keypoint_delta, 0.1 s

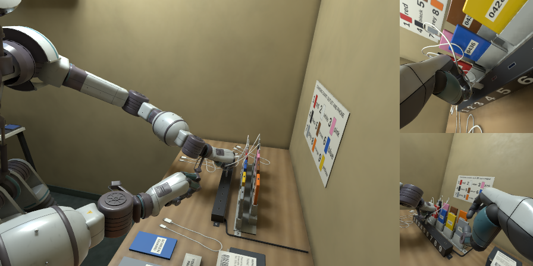R -23 495 580, 45 70 56, 74 -64 21, 9, tips 24 38 134, 26 79 136, 9 54 93. L 148 648 956, 24 82 51, -97 26 3, 0, tips 16 -50 152, 24 -71 155, 9 -56 79. Base. Camera 718, 1 44 90, 100 -2 0

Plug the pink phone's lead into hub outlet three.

R501500500502497502496503500i500499500m500500499 L496509502505500498505499498t506486496i503517494m500500500 B500500500
